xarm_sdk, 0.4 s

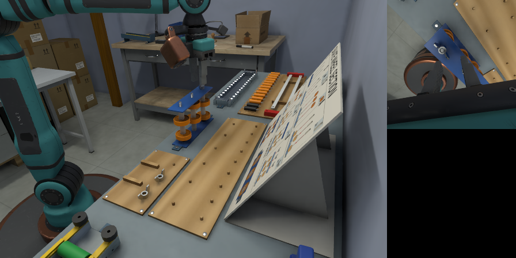R 548 261 156, 0 0 -100, 87 -49 0, 34. Camera 869 -404 397, -41 77 -49, 90 43 -6
arm.set_servo_cartesian([547.7, 260.5, 156.3, 179.9, -0.1, 60.4])
arm.set_gripper_position(264)

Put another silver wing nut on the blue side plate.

arm.set_servo_cartesian([558.0, 144.4, 157.7, 179.7, 0.0, 63.0])
